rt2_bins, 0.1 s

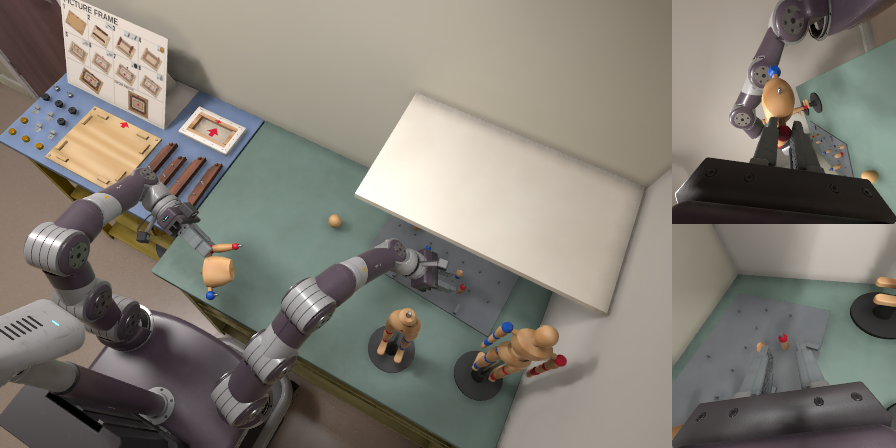R 568 -499 94, 31 -70 -64, -91 -41 1, 34. L 294 33 254, -21 -95 -22, 49 9 -87, 20. Base. Camera 56 -439 1284, 39 21 -90, 49 -87 0

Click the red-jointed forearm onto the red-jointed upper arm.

0 131 124 124 128 128 128 163 128 128 128 128 128 128 255 128 128 128
